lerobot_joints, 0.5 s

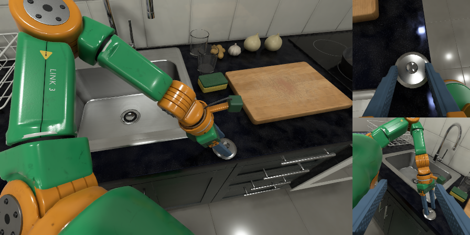R joints 53 51 19 131 -44 87 -5, 216 -85 1199, 9 95 -30, 99 -5 16, 80. L joints -48 138 38 132 -110 28 51, 376 72 938, 40 -40 -83, -72 -70 0, 45. Torso joints 776. Camera 115 43 1339, 51 36 -78, 58 -82 0
{"right_j1.pos": 53.2, "right_j2.pos": 50.8, "right_j3.pos": 19.0, "right_j4.pos": 130.9, "right_j5.pos": -44.1, "right_j6.pos": 87.1, "right_j7.pos": -4.5, "right_grip.pos": 100, "left_j1.pos": -47.6, "left_j2.pos": 138.2, "left_j3.pos": 37.7, "left_j4.pos": 131.5, "left_j5.pos": -110.4, "left_j6.pos": 27.8, "left_j7.pos": 50.8, "left_grip.pos": 56, "t1.pos": 776.4}

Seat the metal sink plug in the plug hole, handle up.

{"right_j1.pos": 53.2, "right_j2.pos": 50.8, "right_j3.pos": 19.0, "right_j4.pos": 130.8, "right_j5.pos": -44.1, "right_j6.pos": 87.1, "right_j7.pos": -4.6, "right_grip.pos": 100, "left_j1.pos": -48.9, "left_j2.pos": 138.6, "left_j3.pos": 38.3, "left_j4.pos": 131.0, "left_j5.pos": -112.2, "left_j6.pos": 28.0, "left_j7.pos": 52.3, "left_grip.pos": 6, "t1.pos": 776.5}
